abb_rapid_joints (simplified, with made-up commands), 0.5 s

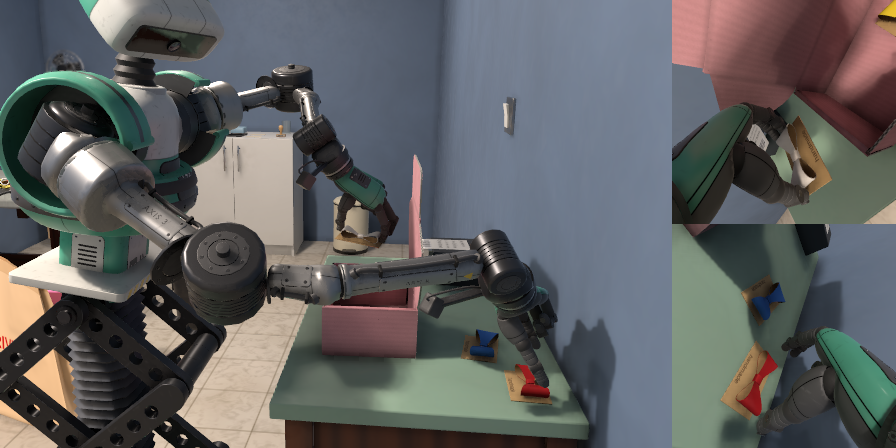R joints 65 26 -46 56 82 -60 -88, 693 -156 43, 47 -1 -88, 4 100 1, 92, tips 15 -7 125, 24 100 125, 6 100 125, -10 40 66, -21 39 60. L joints 118 52 -113 134 57 -88 63, 425 186 137, -4 47 -88, -97 18 14, 72, tips 15 0 125, 23 -87 125, 6 -86 125, -10 -41 57, -21 -41 52. Torso joints 229. Base. Camera 479 -993 450, -9 96 -25, 100 10 1
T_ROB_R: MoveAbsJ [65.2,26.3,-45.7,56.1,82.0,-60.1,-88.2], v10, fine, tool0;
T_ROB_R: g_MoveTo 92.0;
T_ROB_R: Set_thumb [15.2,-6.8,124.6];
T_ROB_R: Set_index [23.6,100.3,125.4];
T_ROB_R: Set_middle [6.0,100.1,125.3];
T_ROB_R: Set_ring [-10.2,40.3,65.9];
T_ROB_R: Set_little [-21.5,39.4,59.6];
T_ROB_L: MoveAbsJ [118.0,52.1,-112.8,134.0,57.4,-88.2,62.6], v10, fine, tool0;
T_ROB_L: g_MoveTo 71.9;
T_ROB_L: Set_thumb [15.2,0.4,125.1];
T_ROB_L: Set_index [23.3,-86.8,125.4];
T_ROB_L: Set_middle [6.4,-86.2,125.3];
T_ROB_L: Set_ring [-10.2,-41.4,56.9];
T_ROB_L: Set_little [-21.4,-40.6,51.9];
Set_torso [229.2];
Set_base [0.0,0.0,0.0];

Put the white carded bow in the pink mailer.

T_ROB_R: MoveAbsJ [65.2,26.3,-45.7,56.2,82.0,-60.1,-88.1], v10, fine, tool0;
T_ROB_R: g_MoveTo 91.9;
T_ROB_R: Set_thumb [15.0,-7.3,124.0];
T_ROB_R: Set_index [23.6,101.0,125.4];
T_ROB_R: Set_middle [6.0,100.0,125.3];
T_ROB_R: Set_ring [-10.2,39.6,65.9];
T_ROB_R: Set_little [-21.2,39.4,59.7];
T_ROB_L: MoveAbsJ [111.1,19.8,-107.1,116.9,60.4,-101.6,86.3], v300, fine, tool0;
T_ROB_L: g_MoveTo 57.5;
T_ROB_L: Set_thumb [15.1,-10.2,125.6];
T_ROB_L: Set_index [22.7,-80.4,125.4];
T_ROB_L: Set_middle [6.4,-82.0,125.0];
T_ROB_L: Set_ring [-10.5,-41.7,56.8];
T_ROB_L: Set_little [-21.1,-40.6,51.7];
